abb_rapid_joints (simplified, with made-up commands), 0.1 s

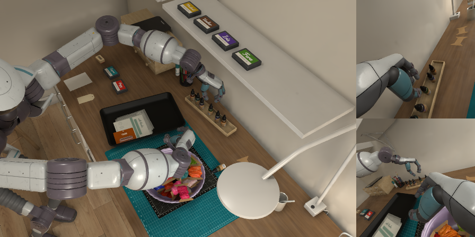R joints 147 6 -137 75 -144 -43 -42, 759 250 168, -64 57 -52, 67 75 -1, 27, tips 21 25 153, 22 91 154, 9 54 93. L joints 143 65 -113 81 79 -51 32, 880 553 129, 0 0 -100, -99 -17 0, 28, tips 21 -34 153, 34 -82 154, 9 -82 154. Torso joints 281. Camera 1001 -659 1359, -16 64 -76, 97 24 0
T_ROB_R: MoveAbsJ [147.4,5.7,-137.2,74.7,-144.3,-43.2,-41.9], v10, fine, tool0;
T_ROB_R: g_MoveTo 26.8;
T_ROB_R: Set_thumb [21.4,25.3,152.9];
T_ROB_R: Set_index [22.1,90.8,154.4];
T_ROB_R: Set_middle [8.8,54.3,93.0];
T_ROB_L: MoveAbsJ [143.0,64.6,-112.6,81.0,79.4,-51.1,32.0], v10, fine, tool0;
T_ROB_L: g_MoveTo 28.2;
T_ROB_L: Set_thumb [21.1,-33.7,153.2];
T_ROB_L: Set_index [33.9,-82.3,154.4];
T_ROB_L: Set_middle [8.7,-82.3,154.3];
Set_torso [280.6];

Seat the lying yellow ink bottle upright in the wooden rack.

T_ROB_R: MoveAbsJ [147.5,5.7,-137.2,74.7,-144.3,-43.1,-41.9], v10, fine, tool0;
T_ROB_R: g_MoveTo 26.9;
T_ROB_R: Set_thumb [21.2,25.5,152.9];
T_ROB_R: Set_index [21.3,90.9,154.7];
T_ROB_R: Set_middle [8.8,54.5,92.5];
T_ROB_L: MoveAbsJ [144.9,64.3,-113.6,80.8,80.6,-52.0,31.4], v150, fine, tool0;
T_ROB_L: g_MoveTo 28.3;
T_ROB_L: Set_thumb [21.2,-33.8,153.2];
T_ROB_L: Set_index [34.0,-82.7,154.3];
T_ROB_L: Set_middle [8.7,-82.2,154.4];
